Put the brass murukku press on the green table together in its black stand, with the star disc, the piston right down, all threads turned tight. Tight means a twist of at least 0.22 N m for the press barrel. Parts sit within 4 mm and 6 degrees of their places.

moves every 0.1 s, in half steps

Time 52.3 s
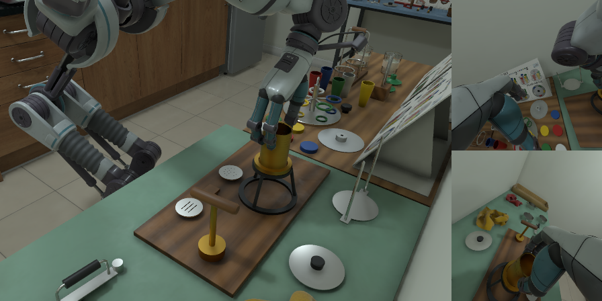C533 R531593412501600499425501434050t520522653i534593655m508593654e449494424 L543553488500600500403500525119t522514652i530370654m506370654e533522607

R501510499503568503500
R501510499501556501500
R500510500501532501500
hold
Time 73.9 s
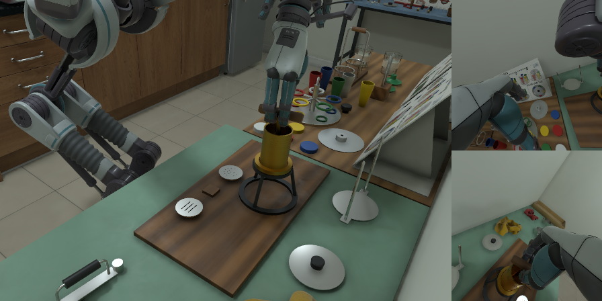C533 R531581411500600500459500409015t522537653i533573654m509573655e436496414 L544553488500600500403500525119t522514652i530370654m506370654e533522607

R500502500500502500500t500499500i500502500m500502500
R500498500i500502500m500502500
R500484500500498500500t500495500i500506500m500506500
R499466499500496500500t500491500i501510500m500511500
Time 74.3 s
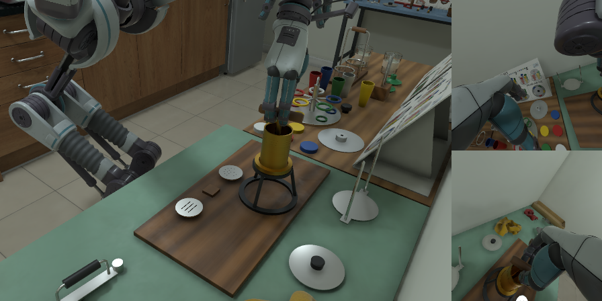C533 R531579411500600500459500409023t521534653i533577654m509577654e436496414 L544553487500600500403500525119t522514652i530370654m506370654e533522607

R496436499t500488499i501512500m500513500
R492416497t500494500m500509500
R475410489t500499500
R455420480
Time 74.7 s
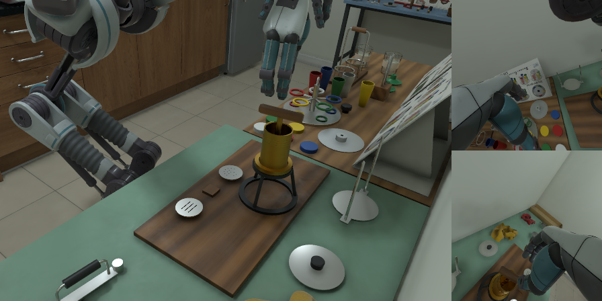C533 R527563410501600500460500409041t521526653i534587654m509588654e429491415 L544553488500600500403500525119t521514652i530370654m506370654e533522607

R449440477t500502500
R453460479
R467476484
R482486490
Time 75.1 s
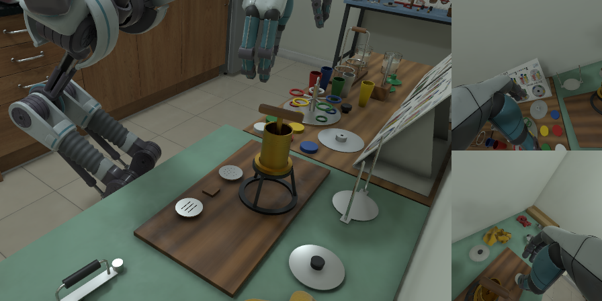C533 R518554406501600500460501409040t522528653i534588654m509588654e418490413 L543553487500600500403500525119t522514652i530370654m506370654e533522607

R493494496
hold
hold
hold
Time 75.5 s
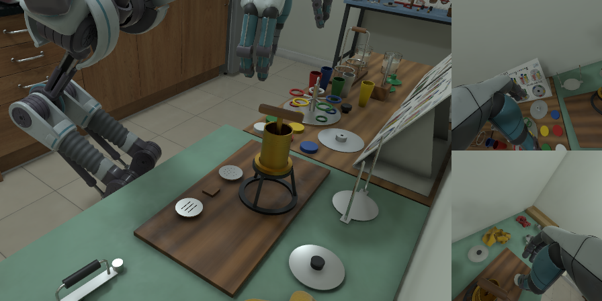C533 R518554405501600500460500409040t522528653i534588654m509588654e417490413 L544553487500600500403500525119t522514652i530370654m506370654e533522607

hold
hold
hold
hold
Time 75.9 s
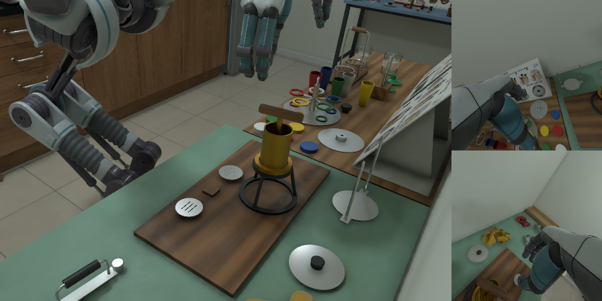C533 R518554405500600500460500409040t522528653i534588654m509588654e417490413 L544553487500600500403500525119t522514652i530370654m506370654e533522607

done
